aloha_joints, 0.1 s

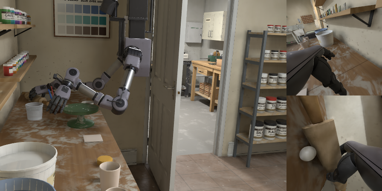R joints 36 -4 58 -5 -31 -45, 756 -253 32, 54 -42 -73, 77 60 22, 53, tips 15 14 125, 24 81 126, 5 83 125, -14 79 121, -34 77 110. L joints 12 35 111 -9 -100 97, 491 539 176, 45 10 -89, 4 -100 -9, 96, tips 15 12 123, 26 -105 124, 5 -106 125, -16 -106 122, -40 -102 103. Torso joints 550. Base. Camera 205 2080 605, -13 -97 -22, -99 12 4
[0.214, 0.602, 1.942, -0.159, -1.750, 1.685, 1.00, 0.015, 0.012, 0.123, 0.026, -0.105, 0.124, 0.005, -0.106, 0.125, -0.016, -0.106, 0.122, -0.040, -0.102, 0.103, 0.622, -0.078, 1.013, -0.088, -0.534, -0.786, 0.55, 0.015, 0.014, 0.125, 0.024, 0.081, 0.126, 0.005, 0.083, 0.125, -0.014, 0.079, 0.121, -0.034, 0.077, 0.110, 0.550, 0.000, 0.000, 0.000]

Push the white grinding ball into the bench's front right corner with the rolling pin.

[0.217, 0.599, 1.940, -0.163, -1.749, 1.683, 1.00, 0.015, 0.012, 0.123, 0.026, -0.105, 0.124, 0.005, -0.106, 0.125, -0.016, -0.106, 0.122, -0.040, -0.102, 0.103, 0.551, -0.051, 1.146, -0.035, -0.596, -0.823, 0.40, 0.017, 0.054, 0.112, 0.022, 0.059, 0.122, 0.005, 0.070, 0.123, -0.014, 0.074, 0.121, -0.034, 0.076, 0.110, 0.550, 0.000, 0.000, 0.000]
